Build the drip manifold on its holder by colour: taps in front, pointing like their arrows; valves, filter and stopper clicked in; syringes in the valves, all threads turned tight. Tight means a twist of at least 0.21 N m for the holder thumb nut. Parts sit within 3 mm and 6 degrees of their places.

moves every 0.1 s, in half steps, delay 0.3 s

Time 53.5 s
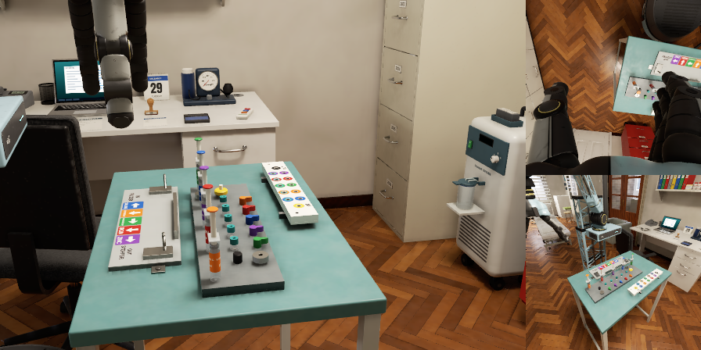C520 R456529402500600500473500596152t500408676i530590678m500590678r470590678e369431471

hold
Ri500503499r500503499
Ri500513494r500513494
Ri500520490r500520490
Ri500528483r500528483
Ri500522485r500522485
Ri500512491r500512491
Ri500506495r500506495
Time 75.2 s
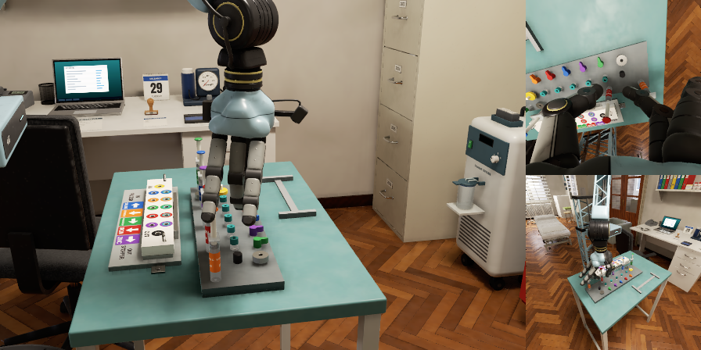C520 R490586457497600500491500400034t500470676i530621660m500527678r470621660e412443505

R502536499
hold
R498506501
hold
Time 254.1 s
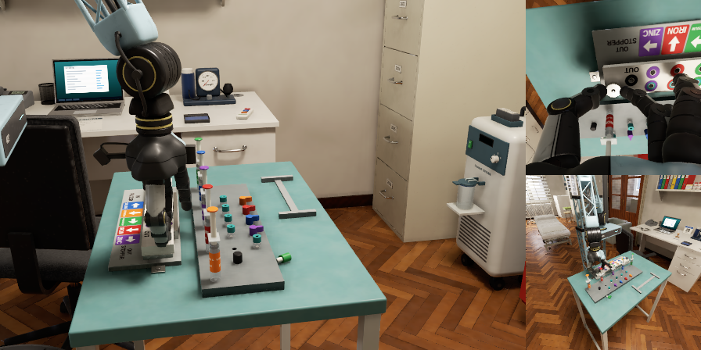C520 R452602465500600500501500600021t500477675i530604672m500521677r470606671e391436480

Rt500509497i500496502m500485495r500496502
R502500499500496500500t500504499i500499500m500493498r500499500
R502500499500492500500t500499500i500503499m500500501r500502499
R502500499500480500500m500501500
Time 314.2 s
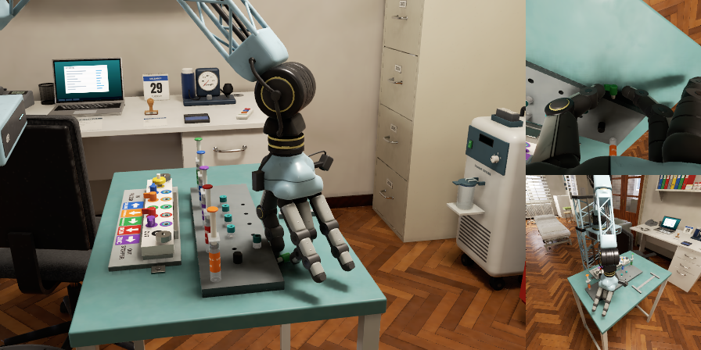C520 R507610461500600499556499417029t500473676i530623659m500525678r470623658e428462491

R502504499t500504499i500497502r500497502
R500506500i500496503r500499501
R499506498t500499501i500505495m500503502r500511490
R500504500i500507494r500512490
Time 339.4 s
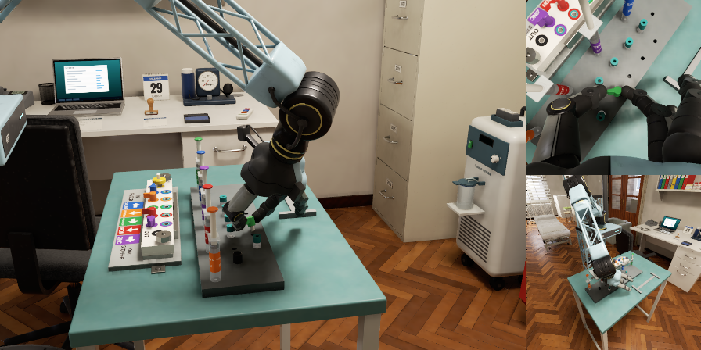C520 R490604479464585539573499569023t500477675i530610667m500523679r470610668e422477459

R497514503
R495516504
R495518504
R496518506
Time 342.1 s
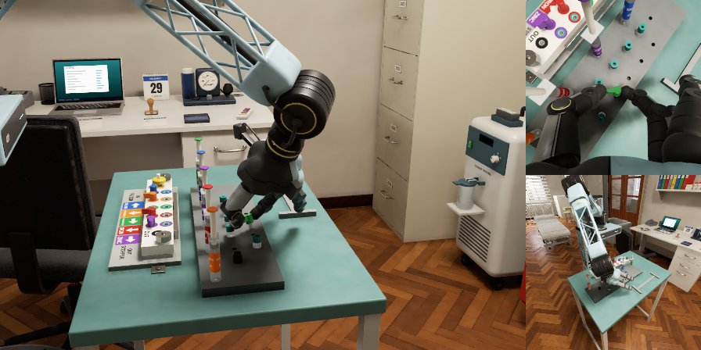C520 R489602479466584542573496568024t500476676i530613667m500523678r470612667e420476458

hold
R500494500
R499486503500498500500
R497480520500492500500
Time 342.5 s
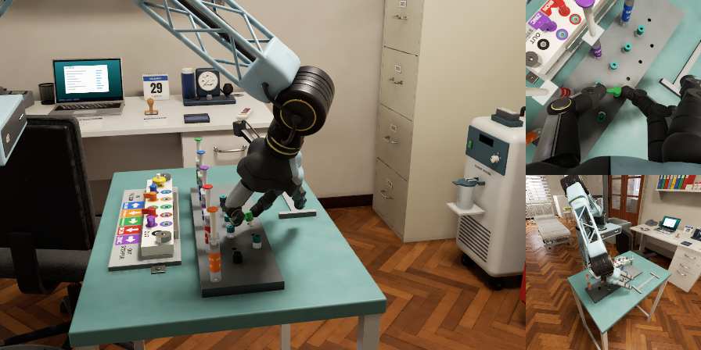C520 R490601479466584542573496568024t500476676i530614666m500523679r470612667e419475457

R495482543498482501500r500501499
R493490577497466503500
R491500602495456504500
R492512597497458503500
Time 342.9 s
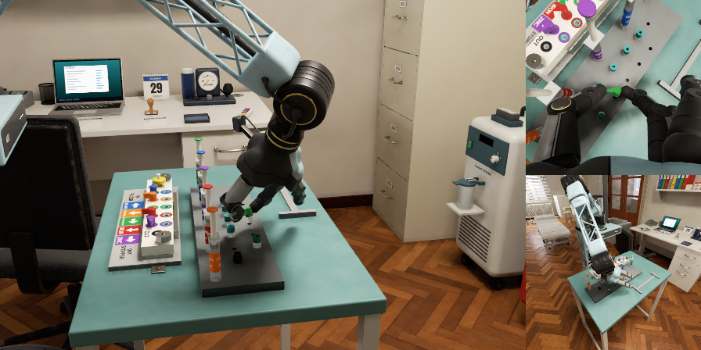C520 R489599481465584541572496570024t500476676i530614666m500523679r470612667e419474458

R493520573497468503500
R496520536498482501500
R499516513
hold
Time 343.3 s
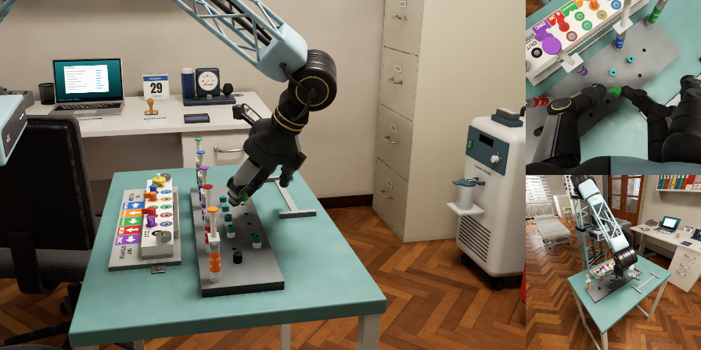C520 R487599499454584528550499587024t500476676i530614666m500523679r470613666e426472470

hold
hold
hold
hold
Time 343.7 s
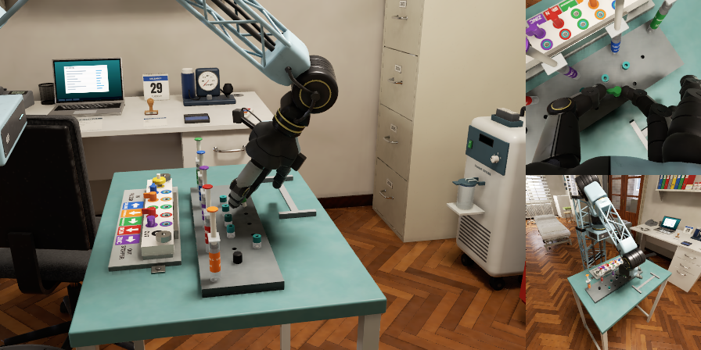C520 R486602503452584523543500590024t500476676i530614666m500523679r470613666e429474473

R500508500
R500514500501500502500t500504499i500499501r500499501
R500514500i500498501r500498501
R500510500i500497502
R500506500r500498501
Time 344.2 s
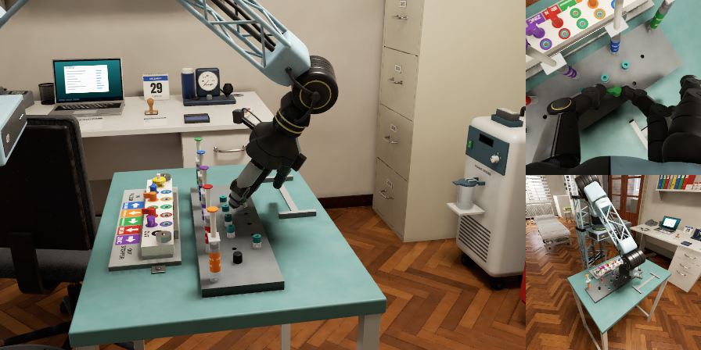C520 R487602503452584524543500590024t500476676i530614666m500523679r470613666e429474473

R500506500
R500506500
R500506500
R500504500
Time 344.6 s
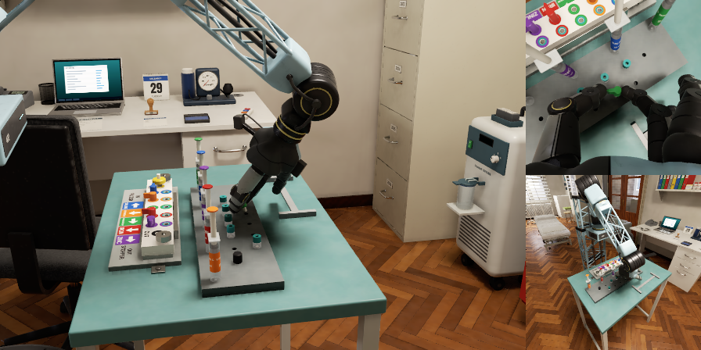C520 R487605503451584524543500590024t500477676i530611667m500523679r470611667e430476472

R500504500
hold
hold
hold
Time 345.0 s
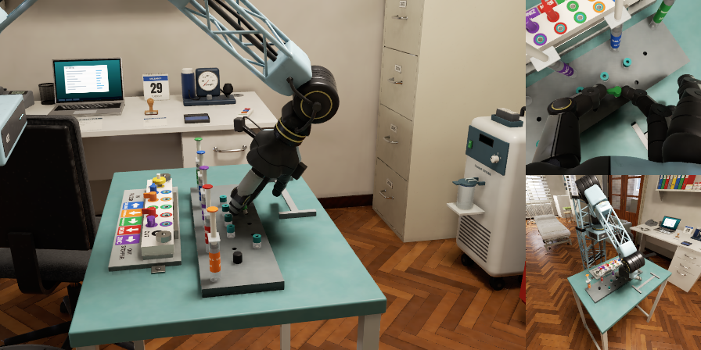C520 R487606503451584524543500590024t500477676i530611668m500523679r470611667e430477472

R502500499
R504500499
R506500498
R506500498
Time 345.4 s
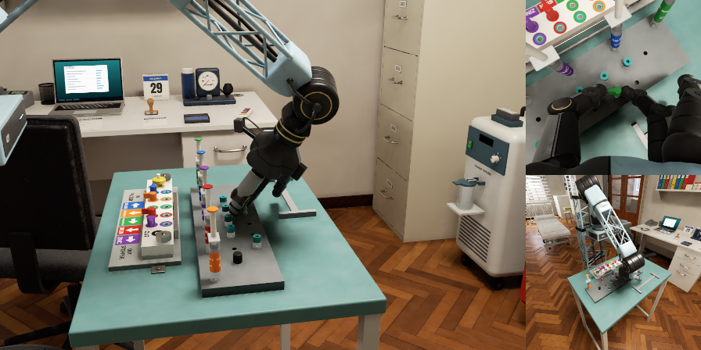C520 R487606503451584524543500590024t500477676i530611668m500523679r470611667e431477472

R506500498
R506502498
hold
R503504497
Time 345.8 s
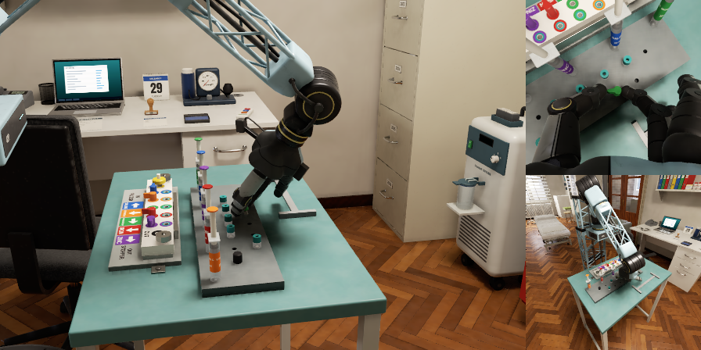C520 R488606503451584524543500590024t500477676i530611668m500523679r470611667e431478472

R503504497
R502506499
R500504500
hold
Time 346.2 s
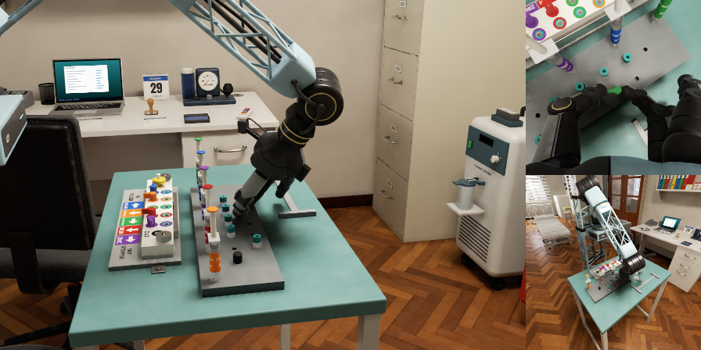C520 R489607502451584524543500590024t500477676i530611668m500523679r470611667e432479472

R500500500
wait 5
R497500499500514500500
R497498497500530500500
R494498496502536499500
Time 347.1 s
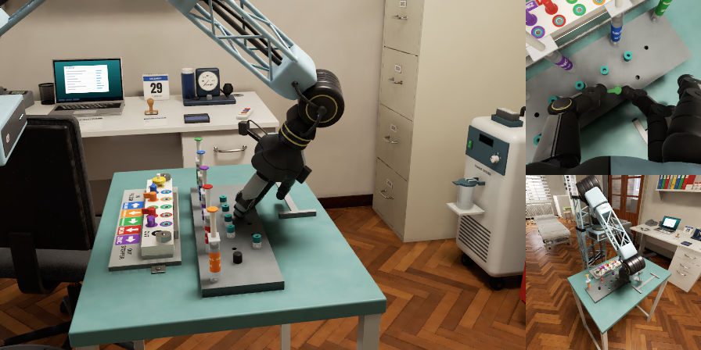C520 R489607502451584524543500590023t500477676i530611668m500523679r470611667e432479472

R495500498502534499500
R497500499500522500500
Rt500502499m500496499
Rt500501500m500499500
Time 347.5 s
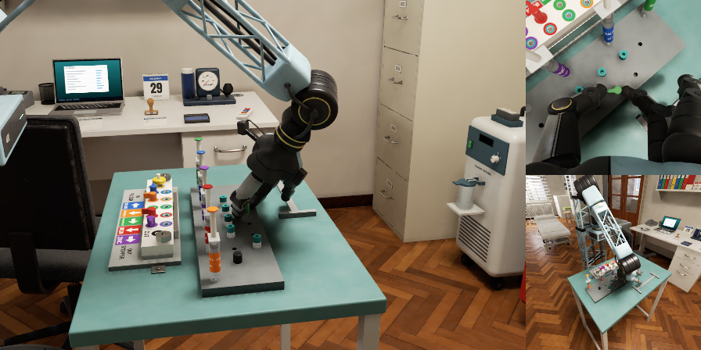C520 R488607502457584533560500580023t500477676i530611668m500523679r470611667e428477468

Rt500499500m500501500
hold
Rt500499500m500501500
Rt500498500m500501500
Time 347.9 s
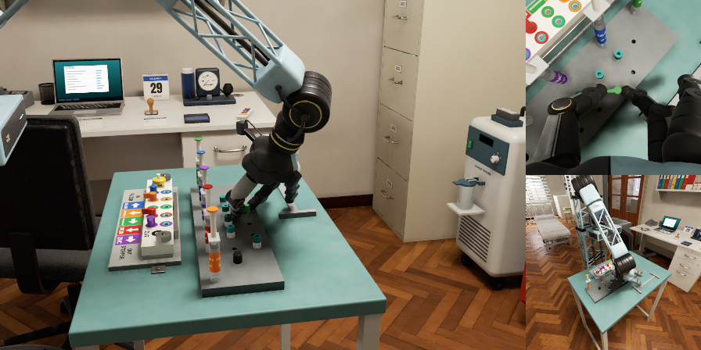C520 R488607502459584536565500576024t500477676i530611668m500524679r470611667e427476468

Rt500497500m500503500
Rt500495500i500501499m500504500r500501499
Ri500507495m500503499r500507495
Ri500510492m500501499r500510493
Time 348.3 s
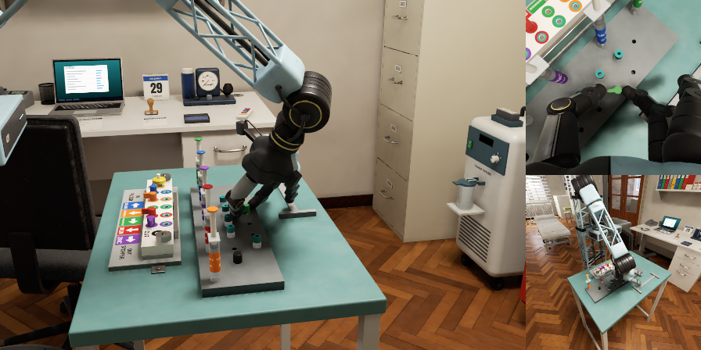C520 R488607502459584536565500576028t500474676i530611668m500526679r470611667e427476468

Ri500510492r500509494
R501494497i500507494m500499500r500507494
R503488497i500505496r500504496
R506478493
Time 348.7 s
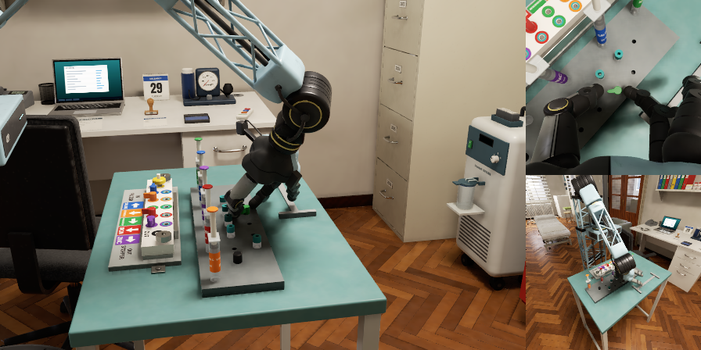C520 R488607502459584536565500576034t500471676i530618662m500528678r470618662e427476468

R510474492r500502498
R508480493
hold
Rr500501500
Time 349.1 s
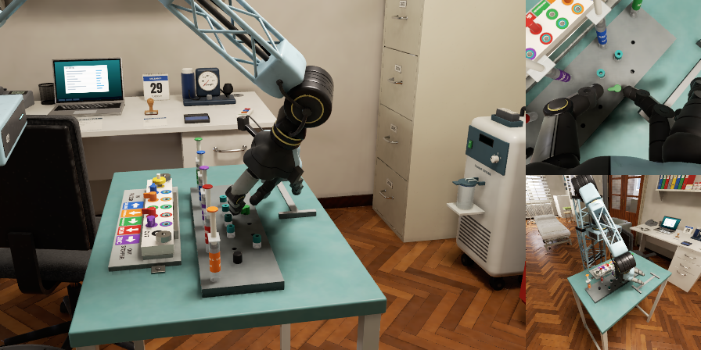C520 R489604501459584536565500576034t500470676i530624657m500528678r470623657e427475468

hold
R498498501t500502500m500498500
R498492501t500505500m500495500
R500482500499498498500t500503499i500498502m500495498r500498502
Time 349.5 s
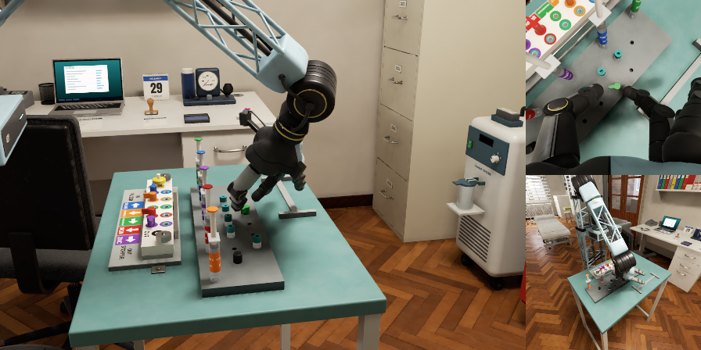C520 R490602500459584536565500576034t500470676i530624657m500527678r470625656e426474468

R501468502498490494500t500501500i500501500m500499500r500499500
R500460506495478491500m500499500
R497468510489460483500t500503499i500498502m500496499r500499500
R497484514488444474500t500501500i500499500m500499500r500503497
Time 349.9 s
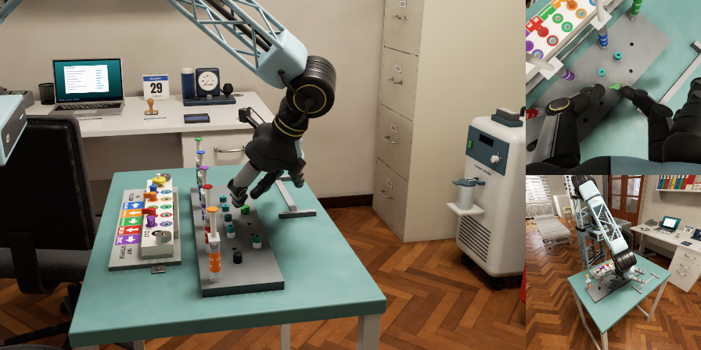C520 R490600500459584535564499577026t500474676i530624658m500523677r470624657e426473469

R495492515489436470500m500499500
R494496513493434469500t500502500i500499501m500498500r500503497
R493498511496434467500t500499500i500504497m500501500r500505495e462454508
R493498509500432466500t500502499i500503497m500497499r500504497
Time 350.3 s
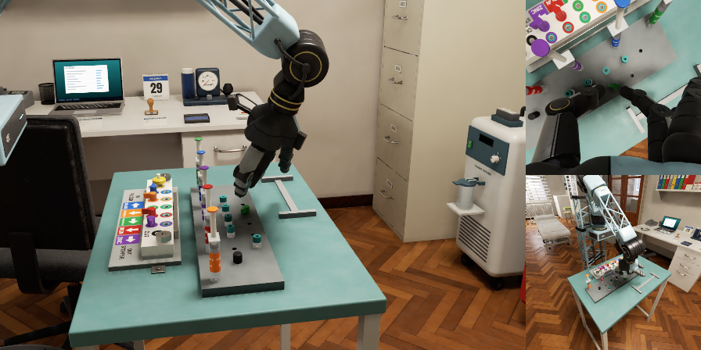C520 R489595502465593514530497595024t500475675i530621660m500522677r470619662e421462477

R494502507505434468500t500501501i500504496m500501501r500503497
R494510507508436469500i500504496r500505496
R495524504510448475500t500500501i500505496r500504496
R494534502509464484500
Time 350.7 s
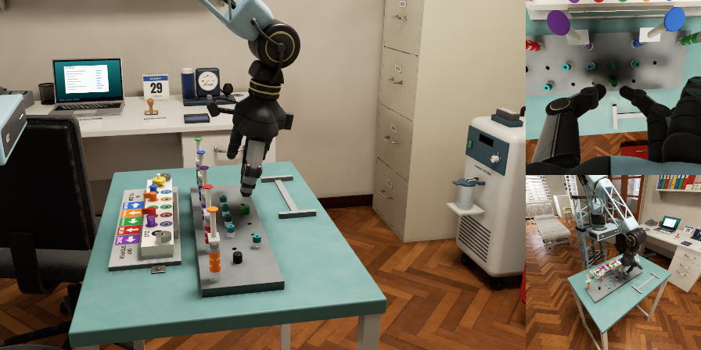C520 R488595503483598502486496599022t500475675i530621661m500520677r470620661e415455477

R498532501505482492500i500504496
R500520500503494497500i500501499
R498508501
hold
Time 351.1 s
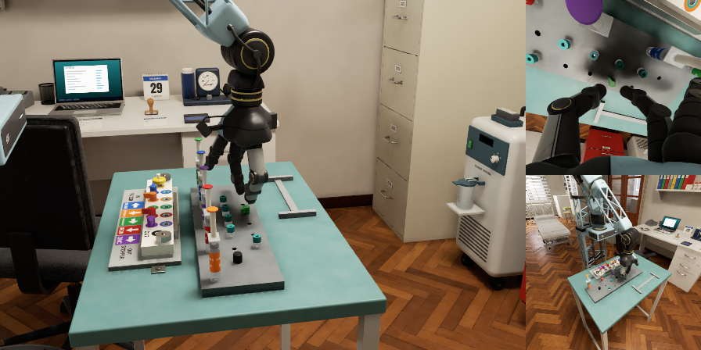C520 R488601505497600505453495588023t500476676i530624657m500522678r470624657e410454471

R500502500500500500500
R500500500
hold
hold
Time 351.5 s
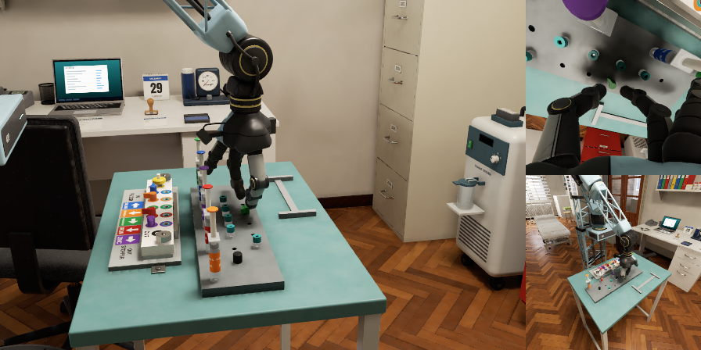C520 R488602505497600505452494588023t500476676i530625657m500522678r470625657e410454471

R500504500
R500508500
R500516500
R500522500
R500522500
R500516500t500502500m500498500
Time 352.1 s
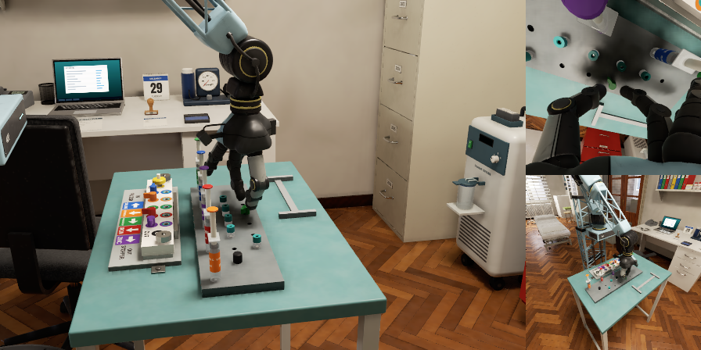C520 R488603505497600505452494588023t500476676i530625657m500522678r470625657e411455471

Rt500506500m500494500
hold
Rt500506500m500494500
Rt500506500m500494500
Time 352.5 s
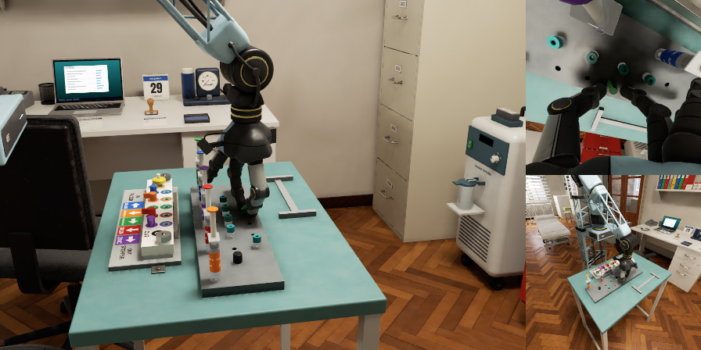C520 R488607504497600505452494588022t500476676i530624657m500522678r470625657e413457470

Rt500502499m500497499
Rt500503498i500496503m500494497r500495504
Ri500493506r500493506
Rt500505498i500493506m500492497r500493506
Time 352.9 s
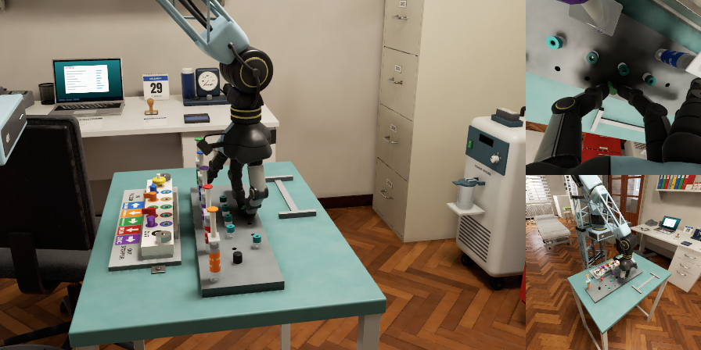C520 R488607504497600505452494588012t500482677i530624657m500516679r470625657e413457470

R500492500i500492506m500493498r500493505
R500480500i500494505r500492506
R498452501t500505499i500495504r500493505
R496426501i500496502r500494504
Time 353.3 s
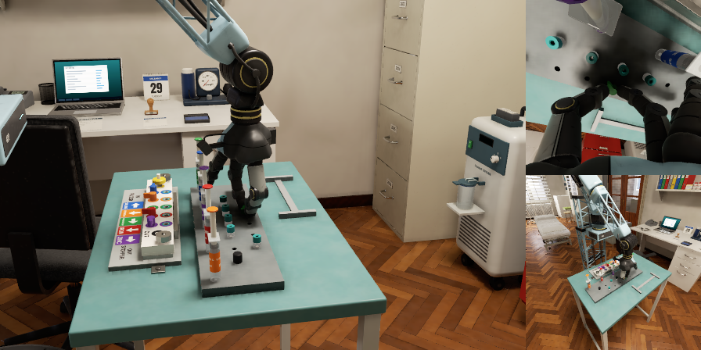C520 R488607504497600505452494588011t500481676i530619662m500516678r470619662e413457470

R487408500i500501499
R476402498i500500499e436448507
R452402497i500497502r500499501e419438511
R428410495500498500500e406432516
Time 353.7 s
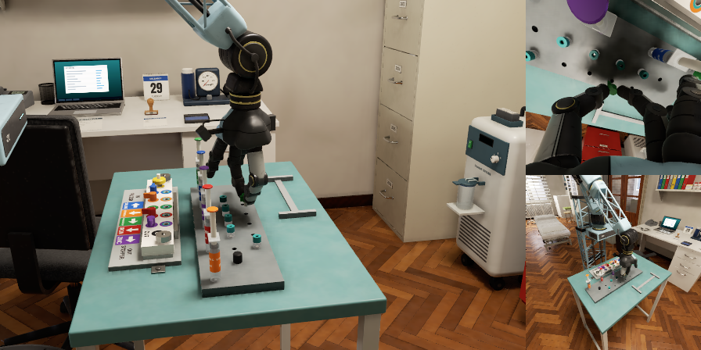C520 R487598505498600505452494588011t500482676i530612667m500516678r470611668e408452471

R404434495500494500500e403436519
R391464494501484502500
R385502494501466502500
R386534493499448503500
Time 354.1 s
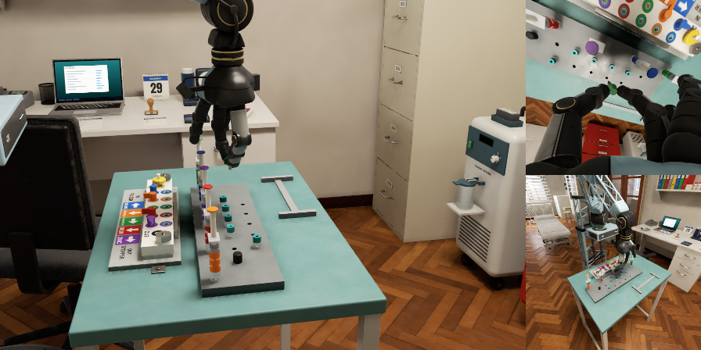C520 R478578504498600505452495587011t500482676i530610668m500516679r470609669e391438474

R398564496499436503500
R415582496501434502500
R441584496501444502500
R463574499501460502500
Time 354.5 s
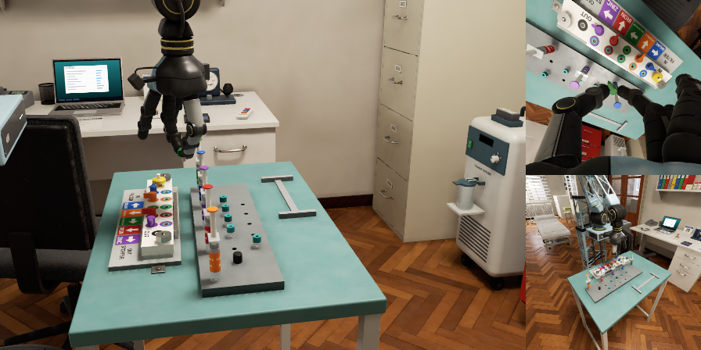C520 R452578503497600503429496570011t500482676i530608669m500516679r470608669e373430475

R484550502498480501500
R494526500498494501500
hold
R502500499500500500500
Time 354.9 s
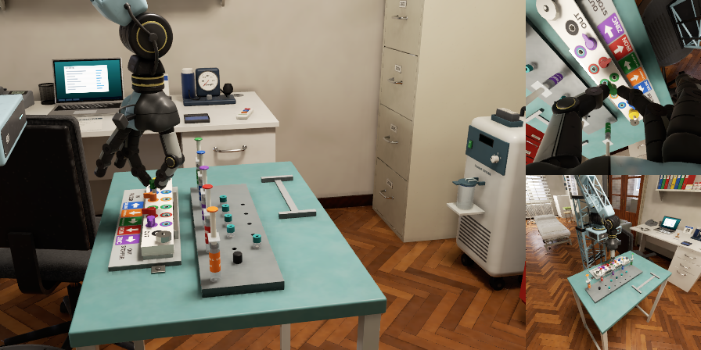C520 R441593502495600503409495541011t500482676i530608669m500516679r470608669e378435469

hold
R500500500
hold
hold
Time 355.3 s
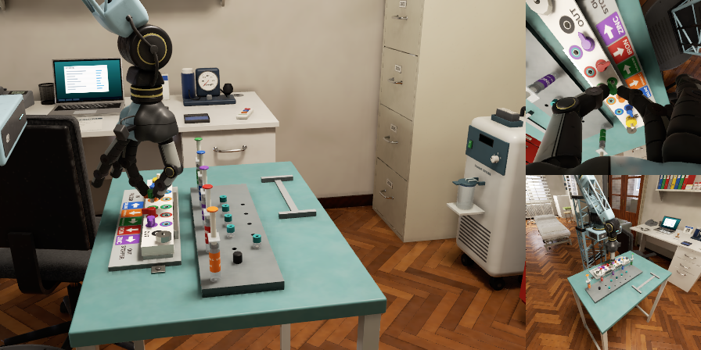C520 R440596502495600502408495538011t500482676i530608669m500516679r470608669e380436468

hold
R499502498500498500500
R499506498503494501500
R499508498503494501500
R499510498
R500512500
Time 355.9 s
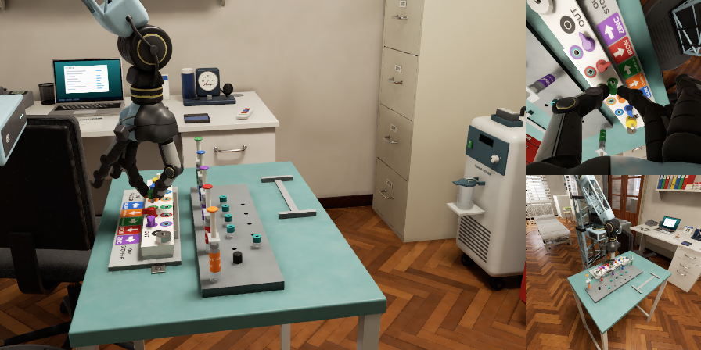C520 R440597502495600502407495537011t500482676i530608669m500516679r470608669e380436468

R501512502
R501510502
R499510503
R499510503
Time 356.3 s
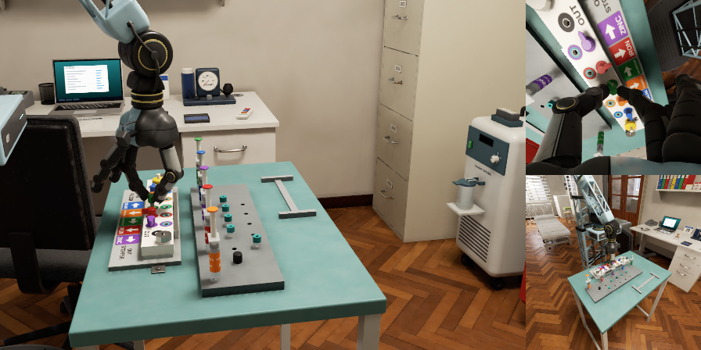C520 R440599502495600503407494535011t500482676i530608669m500516679r470608669e382438466

R500508500
R499508498
hold
R500502500
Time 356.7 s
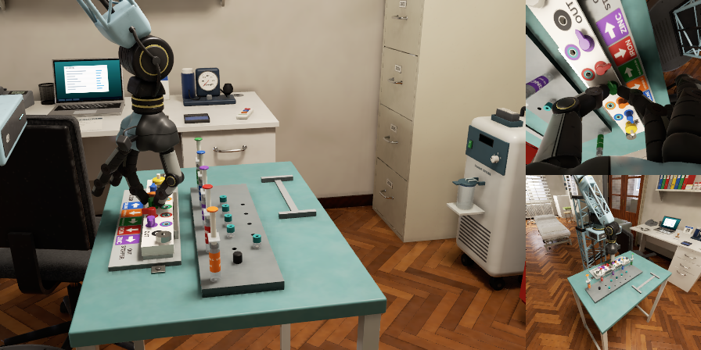C520 R440601502494600503407494535011t500482676i530608669m500516679r470608669e384439466

hold
hold
hold
R500500500
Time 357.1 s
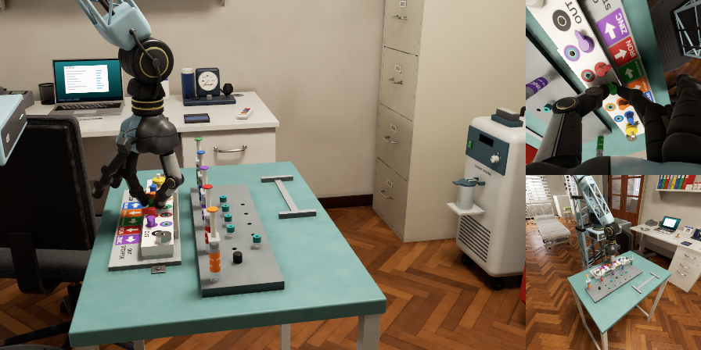C520 R440602502495600503407494535011t500482676i530608669m500516679r470608669e385439466

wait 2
Rt500503499m500495498
Rt500501500m500499500
Rt500499500m500501500
hold
Rt500499500m500501500
Rt500498500
Rt500495500m500504500
Rt500493500i500507495m500505500r500507496
Rt500493499i500511492m500504499r500511492
Rt500494499i500513491r500512491
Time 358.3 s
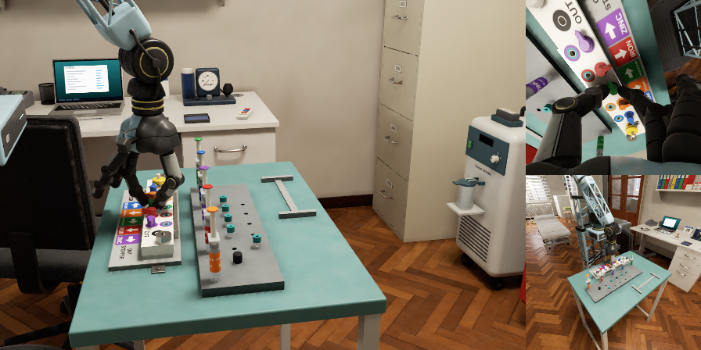C520 R440602502495600503407494535014t500481676i530608669m500518679r470608669e385439466

Rt500496500i500510492r500505496
Rt500501500r500505496
R500496500i500503497r500505496
R500488500t500503500i500502498r500504496
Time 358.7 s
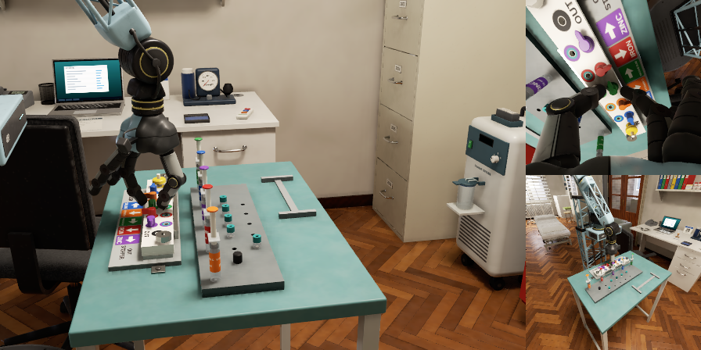C520 R440602502495600503407494535025t500474675i530618663m500522678r470616664e385439466

R501470502
R505438502500504500500r500504496
R513410506500516500500r500503497
R528394511500540500500
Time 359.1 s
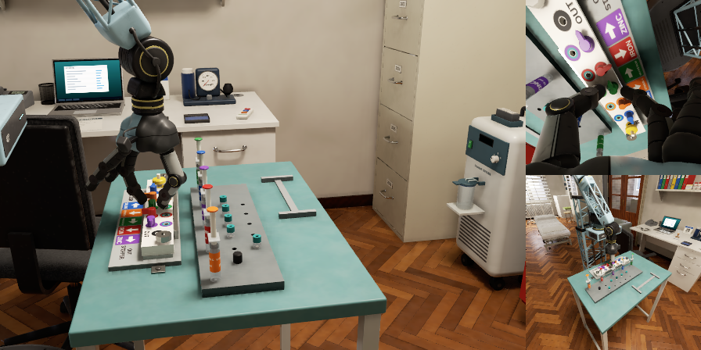C520 R440600502494600503407494535024t500475675i530624657m500523678r470621660e382438467

R545396517501562502500m500499500
R557408521501574502500r500503497
R560430524501580502500
R562460524500582500500r500503497
